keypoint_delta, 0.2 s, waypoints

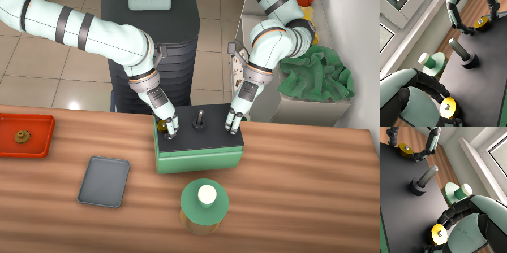R -8 658 424, 0 100 1, 61 1 -79, 35, tips 13 16 105, 18 63 105, 4 63 105. L 160 657 447, 0 100 0, 38 0 92, 36, tips 13 -15 105, 18 -64 106, 3 -64 106. Base. Camera 791, 7 84 54, 100 -8 0

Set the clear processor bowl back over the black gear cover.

R500478498498499504503499497t500498500i500502500m500502500 L500478498502500504499500496t500502500i500498500m500498500 B500500500
